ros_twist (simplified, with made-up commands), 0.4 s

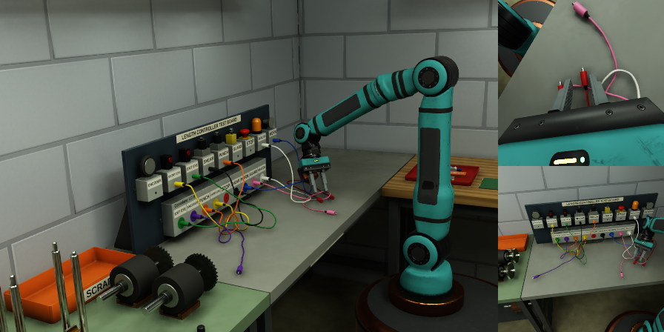R 453 77 47, -42 27 -87, 54 84 0, 32. Camera -695 1761 668, 64 -72 -25, -75 -65 -5

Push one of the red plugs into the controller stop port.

twist: {linear: {x: -0.009, y: 0.016, z: -0.009}, angular: {x: -0.01, y: 0.01, z: -0.09}}
gripper: {position: 0.020}
